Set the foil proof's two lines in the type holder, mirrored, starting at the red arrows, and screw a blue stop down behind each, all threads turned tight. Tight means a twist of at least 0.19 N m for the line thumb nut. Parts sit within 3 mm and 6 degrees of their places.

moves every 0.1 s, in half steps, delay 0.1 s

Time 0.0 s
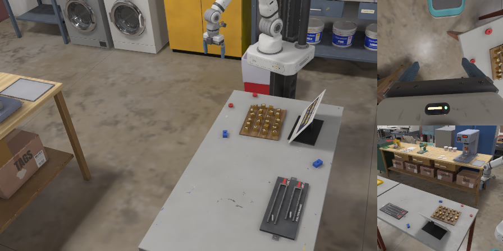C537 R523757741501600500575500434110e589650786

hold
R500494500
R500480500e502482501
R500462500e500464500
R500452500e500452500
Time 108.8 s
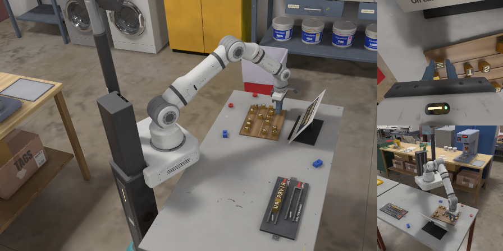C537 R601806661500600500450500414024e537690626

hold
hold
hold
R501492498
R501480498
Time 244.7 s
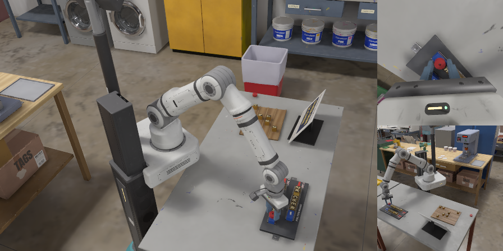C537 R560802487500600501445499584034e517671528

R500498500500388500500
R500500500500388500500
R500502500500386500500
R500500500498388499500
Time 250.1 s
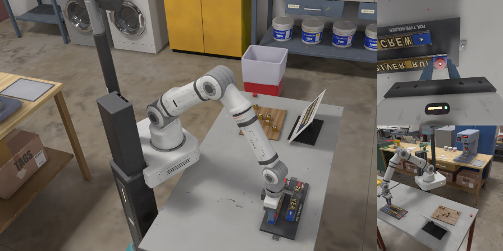C537 R561802487501600500461500408035e516671528

R500500500497398501500
R502500501498388499500
R499500502500386500500
R498500499500386500500
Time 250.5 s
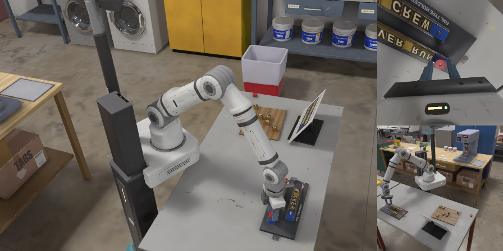C537 R561802487501600499527499404035e517671528

R500500500500386500500
R500500500500386500500
R500498500499386502500
R500500500497386501500
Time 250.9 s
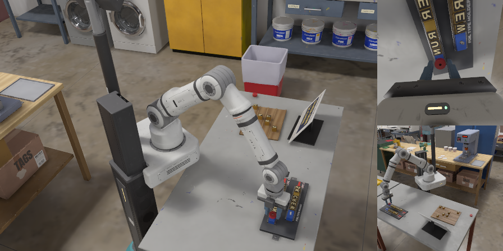C537 R561802487501600500588499453035e516671528

R500500500498386499500
R500500500500386500500
R500498500500386500500
R500500500499386502500
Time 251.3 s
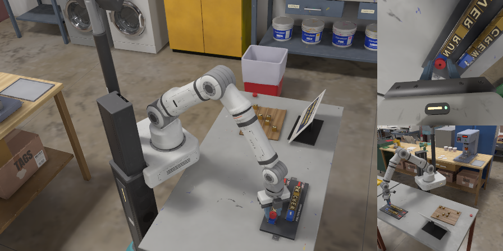C537 R561802487501600500595499532035e516671528

R500500500499386502500
R500500500500386500500
R500500500500388500500
R500500500498386499500
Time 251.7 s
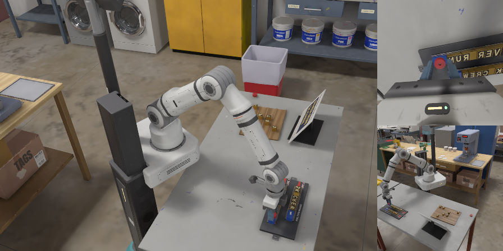C537 R561802487500600501542499591035e517671528

R500500500498386499500
R499500502500386500500
R500498500499386502500
R500500500497386501500
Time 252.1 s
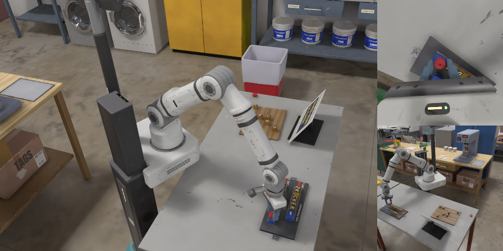C537 R561802487500600501464499593035e516671528

R500500500498386499500
R500500500500386500500
R500498500500386500500
R500500500500386500500
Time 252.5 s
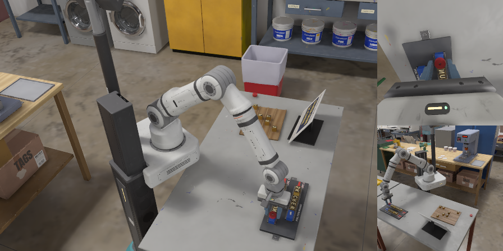C537 R561802487500600500407500537035e517671528

R500500500498390499500
R500500500498406499500
R500500500500426500500
R500500500500456500500
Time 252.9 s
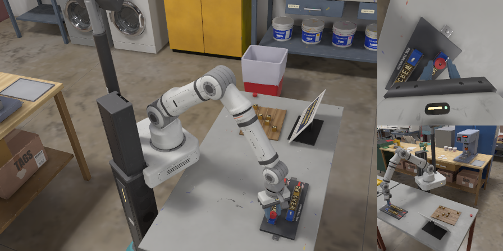C537 R561802487500600500407500463035e517671528

hold
hold
hold
R500498500500500500483
hold
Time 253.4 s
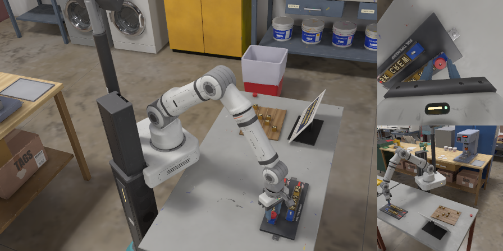C537 R561802487501600500416500446035e517671528

hold
hold
hold
hold
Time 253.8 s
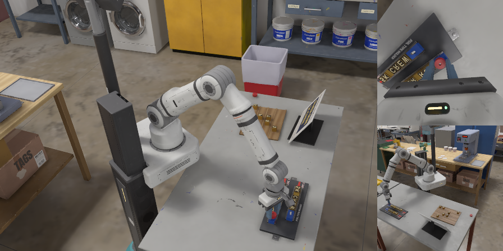C537 R560801487500600500416500446027e516671528

R500500500500516500500
R500500500500540500500
R500500500500570500500
R500500500502594501500
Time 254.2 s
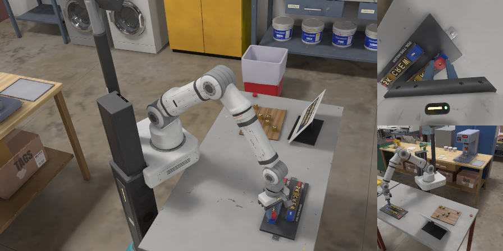C537 R560801487500600500410500457027e516671528

R500500500502608501500
R500500500502614501500
R500500500503614499500
R500500500503614499500
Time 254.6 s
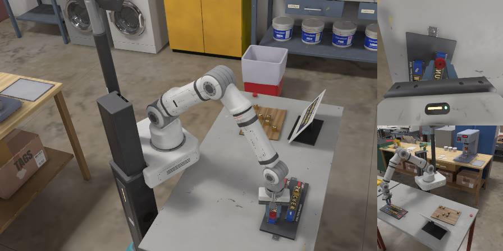C537 R561802487500600500404500528027e517671528

R500500500501614498500
R500500500500614500500
R500500500503614499500
R500500500501614498500
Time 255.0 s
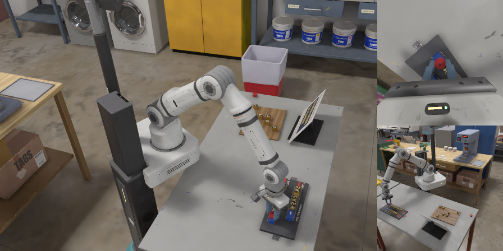C537 R561802487500600500454500589027e517671528

R500500500501614498500
R499500502503614499500
R499500502503614499500
R499500502503614499500
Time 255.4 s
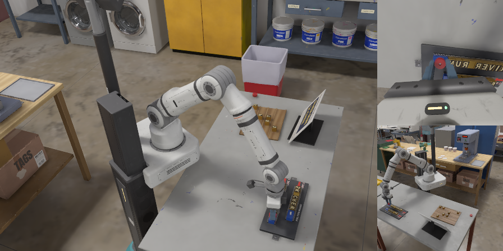C537 R561802487500600500532500595027e517671528

R499500502503614499500
R499500502501614498500
R499500502501614496500
R499500502501614496500
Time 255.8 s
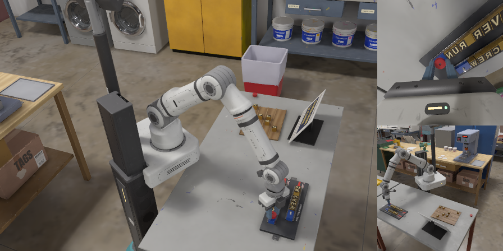C537 R561802487500600500591501542027e517671528

R499500502501614496500
R500500500501614496500
R502500501501614496500
R502500501499614496500
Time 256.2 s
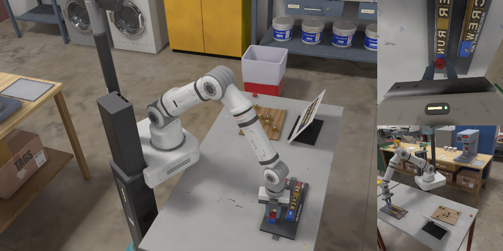C537 R560802487499600500593501463027e517671528

R502500501499614497500
R502500501499614497500
R502500501499614497500
R500500500499614497500
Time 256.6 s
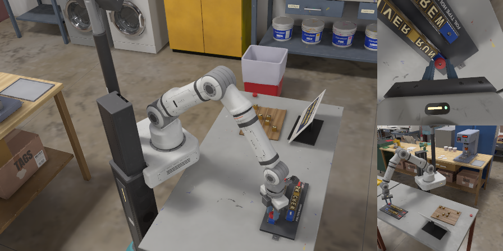C537 R560802487499600501537501407027e517671528

R500500500499604497500
R500498500499588497500
R500498500498560499510
R500498500498528499508
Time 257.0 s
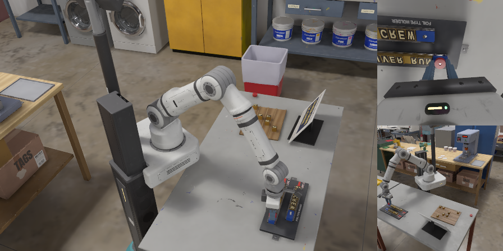C537 R560802487500600501466501406027e517671528

hold
hold
R502500501500486500500
R500500500500460500500
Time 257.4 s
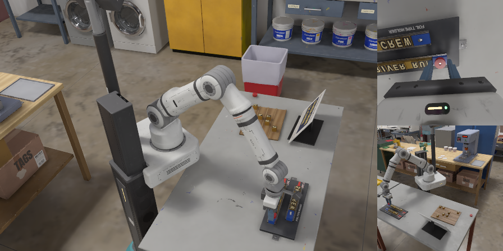C537 R560802487500600500454500411035e516671528

R500500500500430500500
R500500500500406500500
R500500500498392499500
R500500500498386499500
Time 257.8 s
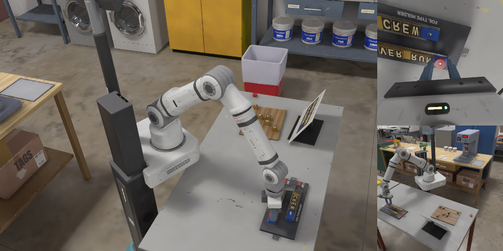C537 R561802487501600500497500400035e516671528

R500500500499386502500
R500500500499386502500
R500500500500386500500
R500500500500386500500
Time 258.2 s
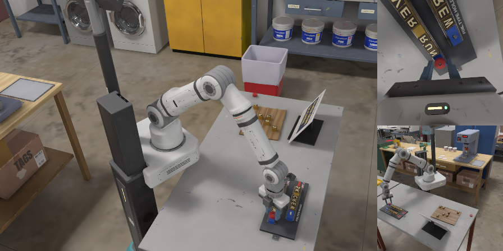C537 R561802487500600500570500429035e517671528

R500500500500386500500
R500500500498386499500
R500500500498386499500
R500498500499386502500
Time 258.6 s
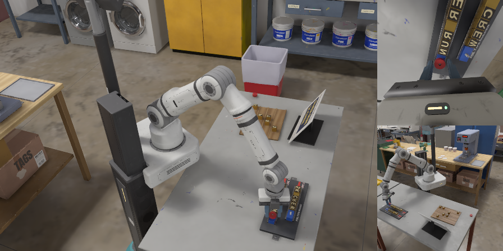C537 R561802487501600500600499502035e516671528

R500500500499386502500
R500500500500386500500
R499500502500386500500
R500498500498386499500
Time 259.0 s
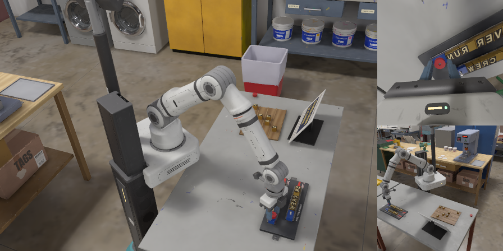C537 R561802487501600501567499574035e516671528

R500500500498386499500
R500500500499388502500
R500500500499388502500
R500500500500386500500
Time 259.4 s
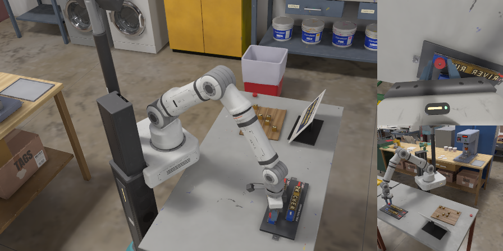C537 R561802487500600501493499600035e517671528

R500500500498386499500
R498500499498386499500
R500500500500386500500
R500500500500386500500
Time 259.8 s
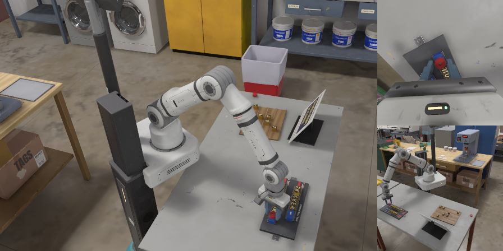C537 R561802487500600500423500564035e517671528

R500498500498386499500
R499498502497386501500
R500500500499396502500
R500500500500414500500
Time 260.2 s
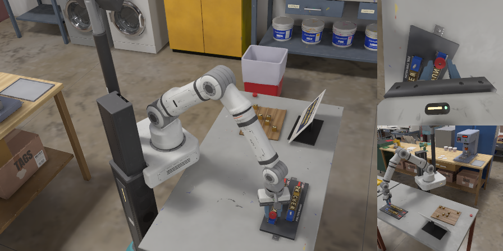C537 R560801487500600500401500488035e516671528

R500500500500442500500
R500498500500472500500
R500500500500492500500
hold
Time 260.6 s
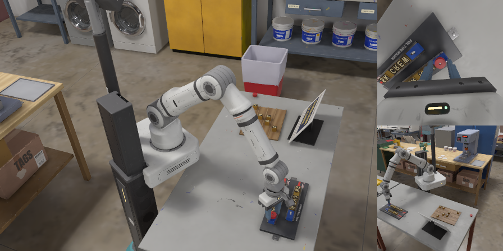C537 R561801487500600500416500446035e517671528

hold
R500500500500500500483
hold
hold
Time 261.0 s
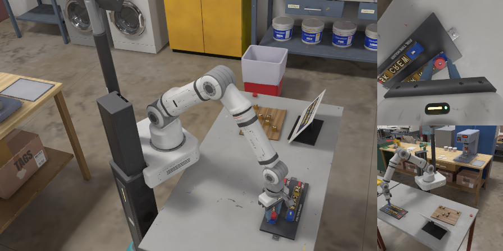C537 R560802487500600500416500446035e517671528

hold
hold
hold
R500498500500516500500
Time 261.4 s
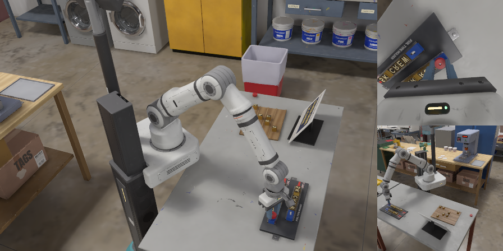C537 R560802487500600500416500446026e517671528

R500498500500540500490
R500498500500572500500
R500498500500596500500
R500500500500486500500
